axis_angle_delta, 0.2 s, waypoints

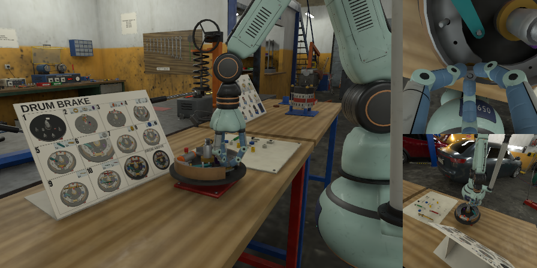R 307 118 86, 0 0 -100, -19 -98 0, 11, tips 0 -13 146, 11 7 146, -12 6 146. Base. Camera -9 787 355, 49 -83 -25, -86 -51 -1

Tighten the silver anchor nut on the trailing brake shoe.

position: 0.0 0.0 0.1; rotation: 0.00 -0.01 -1.00 21.3; gripper: 0.0; thumb: 0.0 1.0 -0.6; index: -1.3 -0.8 -0.8; middle: 1.3 -0.7 -0.8
base: 0.0 0.0 0.0
